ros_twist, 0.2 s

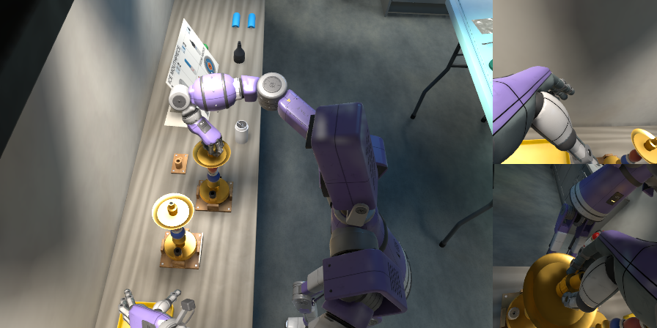R 440 -346 309, 0 0 -100, -83 55 0, 25, tips 15 25 124, 24 65 126, 7 65 125, -10 40 66. L 517 231 473, 7 -76 -64, -100 -9 0, 96, tips 15 12 123, 21 -106 124, 4 -106 125, -13 -107 122. Base. Camera 293 601 1522, 2 -59 -81, -100 -5 2

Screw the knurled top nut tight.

right_twist: {linear: {x: 0.003, y: -0.001, z: -0.003}, angular: {x: 0.00, y: 0.00, z: -1.18}}
right_gripper: {position: 0.007}
right_thumb: {thumb_x: 0.005, thumb_y: 0.051, thumb_z: -0.015}
right_index: {index_x: 0.000, index_y: -0.024, index_z: -0.009}
right_middle: {middle_x: -0.005, middle_y: -0.028, middle_z: -0.011}
right_ring: {ring_x: 0.000, ring_y: -0.001, ring_z: -0.014}
left_twist: {linear: {x: 0.000, y: 0.000, z: 0.000}, angular: {x: 0.00, y: 0.00, z: 0.00}}
left_gripper: {position: 0.096}
left_thumb: {thumb_x: 0.000, thumb_y: 0.000, thumb_z: 0.000}
left_index: {index_x: 0.000, index_y: 0.000, index_z: 0.000}
left_middle: {middle_x: 0.000, middle_y: 0.000, middle_z: 0.000}
left_ring: {ring_x: 0.000, ring_y: 0.000, ring_z: 0.000}
cmd_vel: {linear: {x: 0.000, y: 0.000}, angular: {z: 0.00}}
